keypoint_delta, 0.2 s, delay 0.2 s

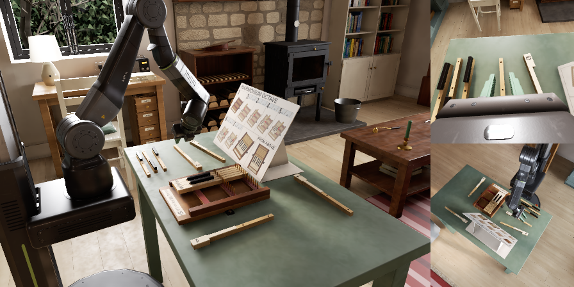R -158 512 1261, -33 71 63, 88 0 47, 30. Base. Camera 581, -1 39 92, 100 3 0

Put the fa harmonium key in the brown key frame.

R495528502502499501502499500 B500500500
